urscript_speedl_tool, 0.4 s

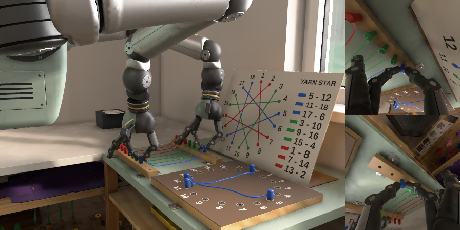R -92 268 878, 0 96 27, -96 -7 25, 7, tips 0 -13 144, 23 87 140, 0 12 146, -23 89 140. L 105 269 994, -12 96 -24, 98 8 -19, 7, tips 0 13 145, 23 -88 141, 0 -11 146, -23 -90 140. Base. Camera 313, 0 17 99, 100 0 0

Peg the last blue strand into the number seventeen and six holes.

speedl(in_tool([-0.004, 0.003, -0.013, 0.00, 0.00, 0.00]), a=5) # right
rq_move(255) # right
set_thumb([0.000, 0.000, 0.000]) # right
set_index([0.000, -0.012, 0.007]) # right
set_middle([0.000, 0.000, 0.000]) # right
set_ring([0.000, -0.006, 0.003]) # right
speedl(in_tool([-0.005, -0.002, -0.014, 0.00, 0.00, 0.00]), a=5) # left
rq_move(255) # left
set_thumb([0.000, 0.000, 0.000]) # left
set_index([0.000, -0.003, -0.003]) # left
set_middle([0.000, 0.000, 0.000]) # left
set_ring([0.000, 0.015, 0.007]) # left
set_base([0.000, 0.000, 0.000])
